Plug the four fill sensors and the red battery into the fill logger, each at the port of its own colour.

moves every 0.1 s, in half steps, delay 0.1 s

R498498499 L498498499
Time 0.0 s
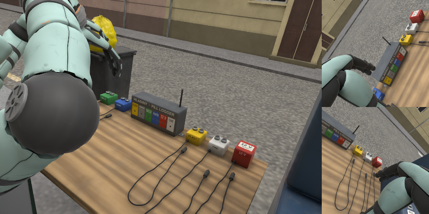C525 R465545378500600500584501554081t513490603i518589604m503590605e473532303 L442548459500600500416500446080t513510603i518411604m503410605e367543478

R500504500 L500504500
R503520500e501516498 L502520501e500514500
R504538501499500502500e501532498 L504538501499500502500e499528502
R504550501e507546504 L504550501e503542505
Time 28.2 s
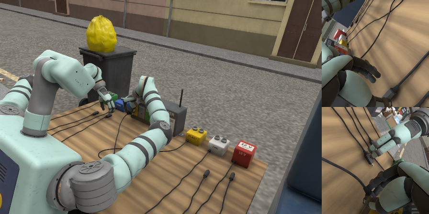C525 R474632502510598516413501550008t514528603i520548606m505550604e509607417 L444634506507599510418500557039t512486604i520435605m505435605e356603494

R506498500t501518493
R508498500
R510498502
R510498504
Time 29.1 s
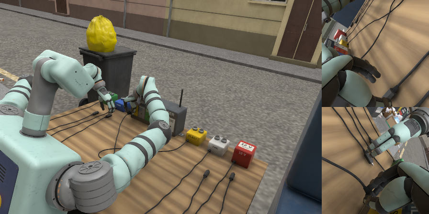C525 R475632502510598516413501549008t514529603i520548606m505551605e509607418 L444634506507599510418500557039t512486604i520435605m505435605e357603494

R514500506
R514500506
R514498506
R515500507
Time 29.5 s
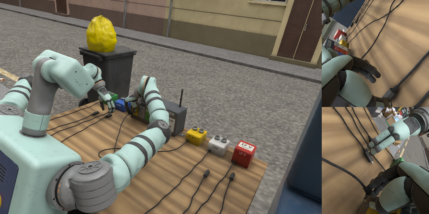C525 R476632503510598516413501549009t514529603i520549606m505552605e508607418 L444634506507599510418500557039t512486604i520435605m505435605e357603494

hold
hold
R508500500i497485494m499490496 L504512501t501496500i500502500m500502500
R504500496 L503526503t501494500i500504500m500505500
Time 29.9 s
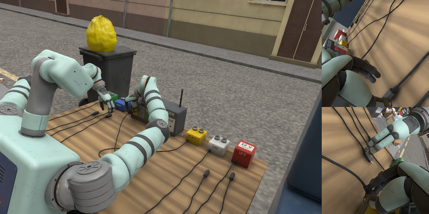C525 R476632503510598516413500549008t515530603i521550607m505552605e508607418 L444635506507599510418500557038t512486604i520435605m505435605e357604494

R500498494 L501530501
R497496491 L500524500t500496500i500504500m500505500
L500516497t500496500i500503500m500505500
L499510496i500504500m500505500
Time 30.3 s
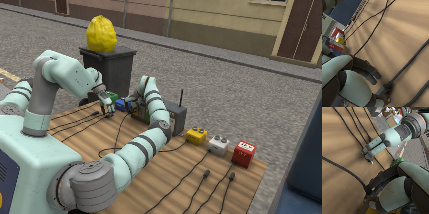C525 R476632503510598516413501550008t513530603i521549606m505552605e509607418 L445641507507599509418500557028t513480604i520439605m505441605e356607494

L499504496t500496500m500505500
L499502496t500496500i500503500m500505500
Rt503518493i497488495m500491496 Lt500496500i500503500m500505500
Lt500496500m500505500
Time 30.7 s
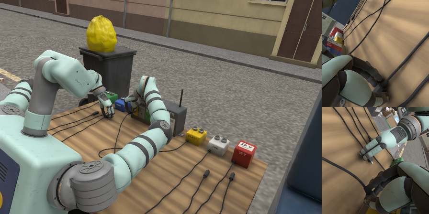C525 R476632503510598516413501550008t513529603i521548606m505552605e509607418 L445642507507599510418500557019t513476604i520443605m505447605e356607494

R499498496 Lt500496500i500503500m500505500
Lt499500500i500504500m501500500
Lm500499500
Li500504500
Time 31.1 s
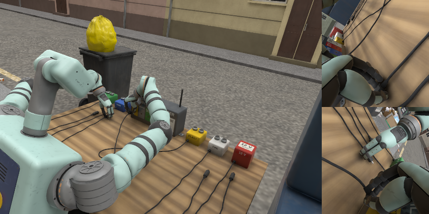C525 R475632503510598516413501550008t513529603i521548606m505551605e509607418 L445642506507599510418500557015t513475605i520446605m506448606e356607494

hold
Li500504500
Rt504518492 Li500505500
hold
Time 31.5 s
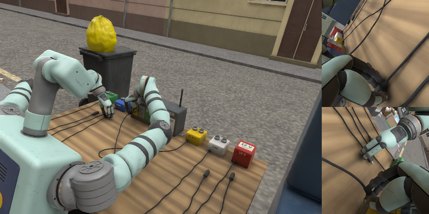C525 R475632503510598516413501550008t513529603i521548606m505551605e509607418 L445642506507599510418500557014t512476605i520449606m505448606e356607494

Li500506500
Li500506500
Rt503514495i498491497m499493497 Li500507500
Rt501505499i499497499m500498499 Lt501494499i499504499m500503499
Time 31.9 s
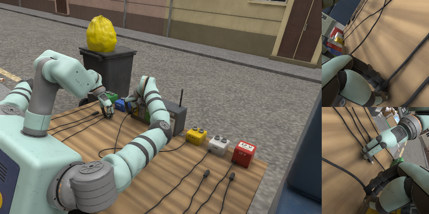C525 R476632503510598516413501550008t513529603i521548606m505551605e509607418 L445642506507599509418500557013t512476605i520452607m505448606e356607494

R500496497t500499500i500501500m500501500 Lt502485496i498506497m500507497
Rt500499500i500501500 L499502499t503478492i498509495m499510496
R500494497t500499500i500502500m500502500 L500498500t503477491i498509494
R499478493t500498500i500502500m500502500 L503484497t503476491i497512494m499511496
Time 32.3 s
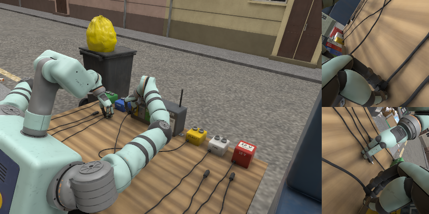C525 R475632503510598516413501550013t513527604i521550606m505553605e509607418 L445642507507599510418500557008t512473604i520454606m505450605e356607494

R499460484t500494500i500507499m500506500 L507462493t503478492m500512495
R512448463t500488500i499514499m500511500 L514436486
R529446444t500489501i499513499m500510500 L523420480t502484495i499510496m500508496
R546464430499500501500 L539422468501502501500t501484495
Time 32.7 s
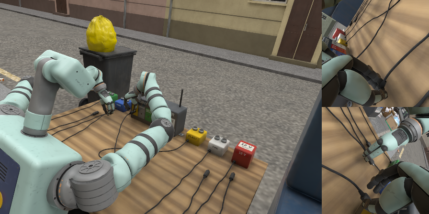C525 R478622496511598517413501550032t513517604i520562605m505563605e515603413 L447630505507599510418500557008t513473604i519453606m506451605e359602494

R560484424497500503500 L556436457
R567496423497500503500 L570460449500502500500m499507497
R569498422497500503500 L577482444
R568498420 L579494443501502499500e574494498
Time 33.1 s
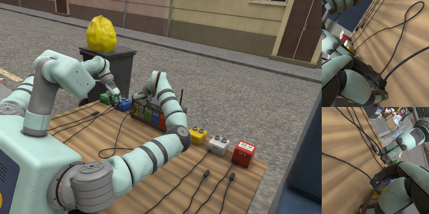C525 R490620482509598516414500550039t513514604i520565605m505565605e529604400 L460621496506599510419499558009t513474605i520454605m505451605e373598495

R566498422496500501500 L579496440501504499500t501480493m500508497e575494494
R566498422 L577496439t502478492i498510496m500509496e579498490
R566498422497500503500e535512430 L579498440501502499500t502476491i498512496m500510496e581500486
R566498422497502503500e529512430 L580502442501502499500m499511495e581500480
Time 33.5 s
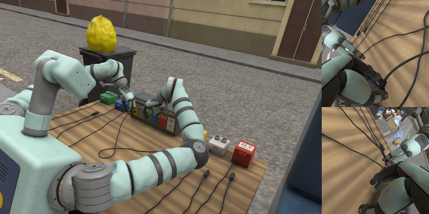C525 R507620464508599514414500551039t513514605i520565605m505565605e539606383 L480621482506599511420499560008t512473605i521454606m505451605e390596493

R567500423496502501500 L577508447t502477491i497512495
R567498423496500501500 L566526464i496511495
R566498422 L550546485500502497500
R565498423496500501500 L535544510
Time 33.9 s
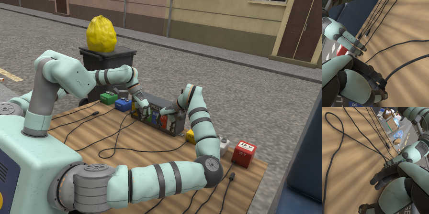C525 R521621449507599513414499551039t513514605i520565605m505565605e544606366 L494626475506599511421499561008t512473605i521455606m504450606e404599489

R566498424 L525532526
R565502423 L515516524
R563506424497500500500 L508504517
R560518424 L503498509
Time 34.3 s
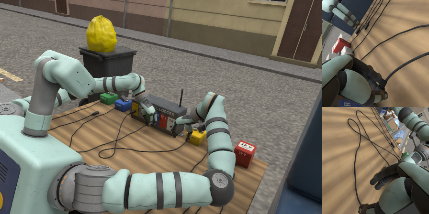C525 R536621433506599511414499551039t513514605i520565605m505565605e545604350 L500632479507599510421499562008t512473605i520454606m504450606e408603488

R559528426
R555536433
R547538440
R537534450
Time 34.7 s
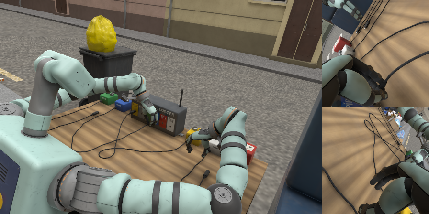C525 R549628418506599511414499551039t513514605i520565605m505565605e543602336 L500632480507599511421499561008t512473605i520454606m504450606e408603488

R530526459
R519516473
R509508483
R503502492
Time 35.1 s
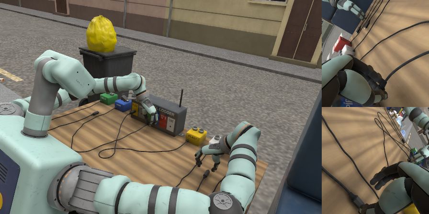C525 R555634410506599511414500551039t513514605i520565605m505565605e541601332 L500632480507599511421499561008t512473605i520454606m504450606e408603488

hold
hold
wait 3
R493498501 L494496500
hold
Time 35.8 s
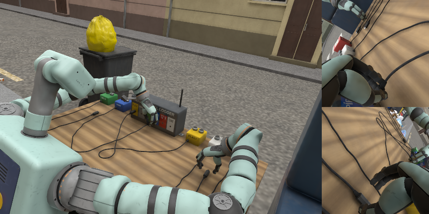C525 R556635410506599510414500551039t513514605i520565605m505565605e541601332 L500632480507599511421499561008t512473605i520454606m504450606e408603488

R494496500
hold
hold
L497496500504500496500
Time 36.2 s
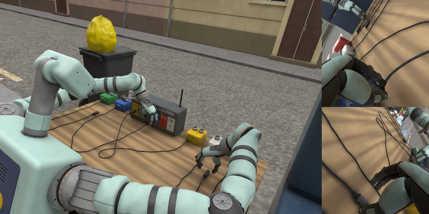C525 R555635410506599510414500551039t513514605i520565605m505565605e541601332 L500632480507599511421499561008t512473605i520454606m504451606e408603488

L499494501509500494500
L499494501510500493500
L499494501510500493500
L499496501506500494500
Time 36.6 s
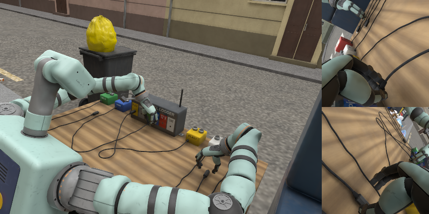C525 R555635410506599510414500551039t513514605i520565605m505565605e541601332 L500632481512598518421499561008t512473605i520454606m504450606e407603489

hold
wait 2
L499496499
L500496500501500499500
L500496503
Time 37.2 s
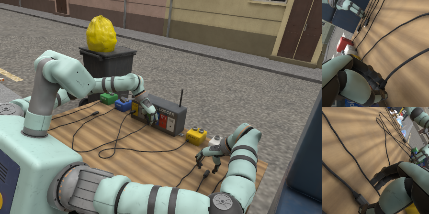C525 R555635410506599510414500551039t513514605i520565605m505565605e541601332 L501632481513597518421499561008t512473605i520454606m504450606e407603489

L501496504
L501496504
L500498506i497512495
hold
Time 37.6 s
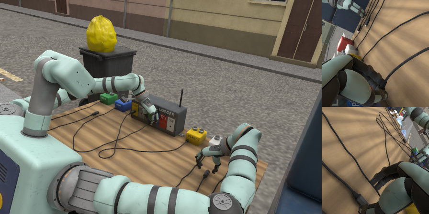C525 R555634410506599511414500551039t513514605i520565605m505565605e541601332 L501631482513597519421499561008t513473605i521454606m504451605e407603488

L499498504
hold
hold
L498498507
L500500511
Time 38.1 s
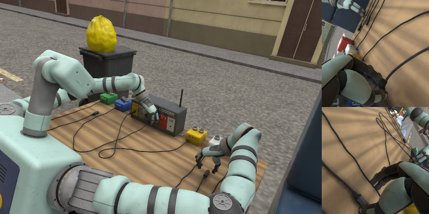C525 R555634410506599511414500551039t513514605i520565605m505565605e541601332 L501631482513597519421499562008t513473605i521454606m504451605e407603488

L503500514t501477491i496513494
L503500517
R499498501 L504500518
L504502521
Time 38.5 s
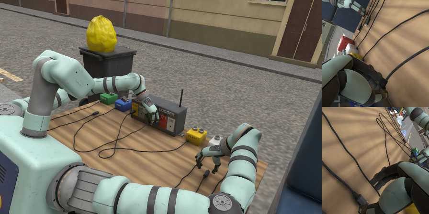C525 R555634410506599511414500551039t513514605i520565605m505565605e542601332 L502631483514597518421499562008t514473605i523454606m505450606e408603488

L504504524t501478491i495512495
L503504520
L501502518
hold
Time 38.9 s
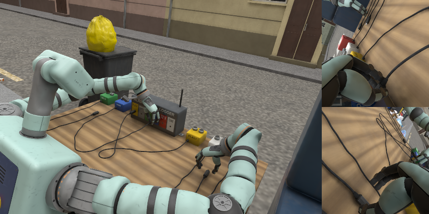C525 R555634409506599511414500551039t513514605i520565605m505565605e542602332 L502631485514597518422499562008t516471604i523452606m505449606e409604487

hold
R500510503t500504500i500498500m500498500 L500502508
R500524503500502500500t500506500i500496500m500495500 L496502501
R500528503 L494500497
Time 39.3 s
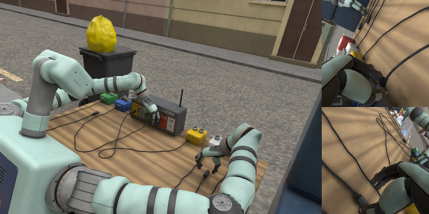C525 R555636410506599511414500551036t513516605i520564605m505564605e542602332 L502631485514597518422499562008t515471604i523452606m505449606e409604488

R497524500t500505500i500496500m500495500 L493498493
R496516499t500504500i500496500m500495500 L494498494
R497508497t500504500i500496500m500495500
R497504497t500504500i500496500m500495500
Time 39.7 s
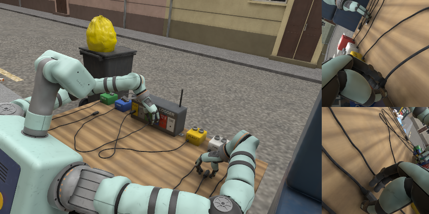C525 R556642411506599510415500552025t513521605i520559605m505558605e542603331 L502632484513597519421499561008t514471604i522453606m504449606e408603488

Rt500504500i500496500m500495500
R496498499t500504500i500496500m500495500
Rt500504500i500496500m500495500
Rt500505500i500496500m500495500
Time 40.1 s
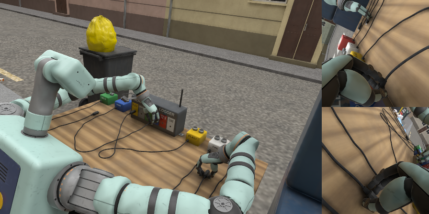C525 R556642410506599511415500552016t513525605i520555605m505552605e541603331 L502632484514597519421499561008t513471604i522453606m504449606e408603488

Rt499500500i500496500m500501500 Lt504479491i496512495
Ri500495500
Ri500495500m500501499
Ri500495500
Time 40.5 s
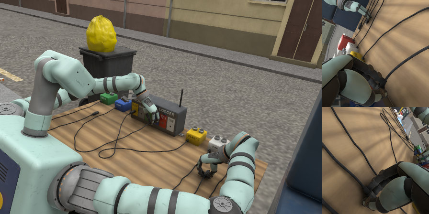C525 R556642410506599511415500552014t513525605i520551605m505553606e541603331 L502632484514597519421499561008t514471604i522453606m504449606e408603488

Ri500494500
Rt501507498i499497499m500497499
Rt502516495i499494497m500494498
Rt503523491i498491495m499491496
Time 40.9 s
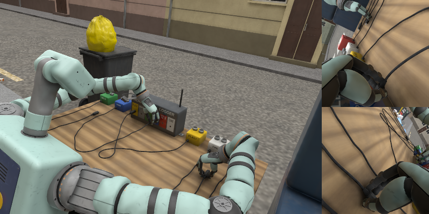C525 R556642410506599511415500552011t513527604i520549606m506551605e541603331 L502632484514597519421499561008t514471604i522453606m504449606e408603488

Ri498490496m499491496
Ri498489496m499490496
Lt504481493i497510496m500511495
R494484500t502519493 Lt502492498i499504499m500505499
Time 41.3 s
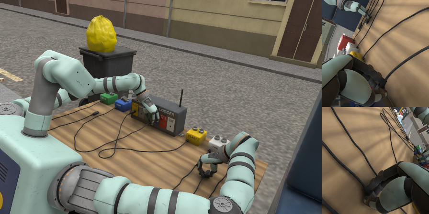C525 R556642410506599511415500552009t513529604i521549605m505551605e541603331 L502632484514597519421499561008t514472604i522453606m504449606e408603488

R490462504 L496498499t500501500i500499500m500499500
R484436513 Lt500501500
R480418520 L496496499t500501500i500498500m500498500
R466418536 L493482496t500502500i500498500m500498500
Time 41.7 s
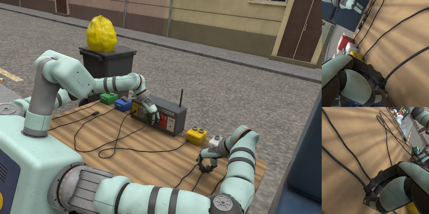C525 R554633412506599511415500552009t513529604i521548605m505551605e542601334 L502632484513597519421499561012t513474605i522451606m504447606e408603488

R450432552 L489462494t500504499i500495499m500496499
R438456566 L467450501499500501500t500509500i499487499m500491499
R431480575 L442448509497498503500t500512500i499485499m501488499e459468515
R427494580 L421460522496496501500m501492500
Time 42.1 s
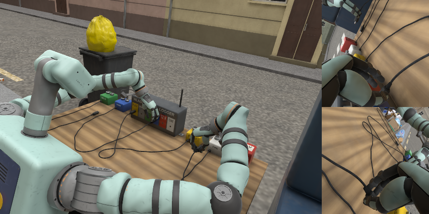C525 R543621424507599510415500552009t513529604i521548605m505551605e544603347 L497624484513597518421499561025t513479604i522443606m504441606e402598490

R425496578503502500500 L406480533494496503500t499505500i499495500m501496500
R425496578 L402494540496496504500
R428498578 L402496540496496504500
R428500578 L402498540493494504500
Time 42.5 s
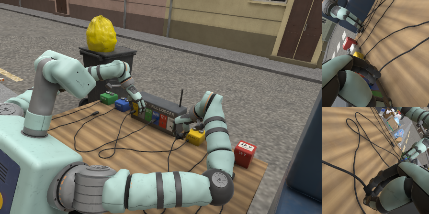C525 R527621442507599510415500553009t513529604i521548605m505551605e544606363 L478620491511598516419499559039t513486604i520435605m505435605e383597495

R431502578 L400498541493494504500
R445520570 L400498541496496504500
R465542562 L402498540496496504500
R494546548 L403506538496496504500
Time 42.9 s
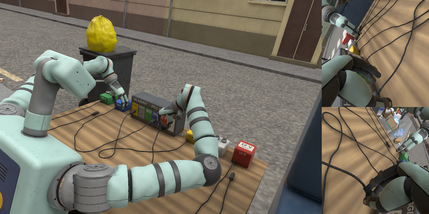C525 R514624458507599510415500553009t513529604i521548605m505551605e541609379 L456620499508599513417500555039t512486604i520435605m505435605e364598495

R514538537501500499500 L406514536496498504500e425500486
R519524526 L413528531497498503500
R515508516 L422542529
R508500509 L436544523
